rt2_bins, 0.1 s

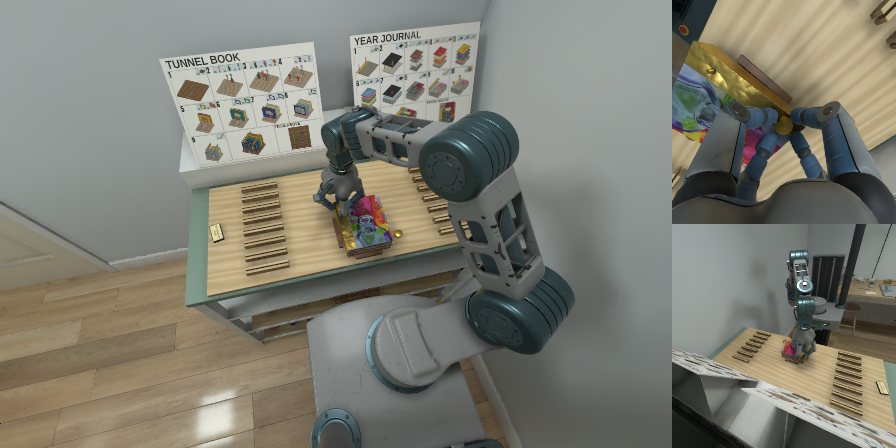R 474 56 84, 0 0 -100, 100 -1 0, 30, tips 0 -25 157, 25 0 158, 0 25 158, -25 0 157. Base. Head -10 58. Camera 9 151 738, 52 -9 -85, -17 -99 0

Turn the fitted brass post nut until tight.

0 128 128 128 126 128 173 207 128 128 128 128 128 128 128 128 128 128 128 128 128 128 128 128 128
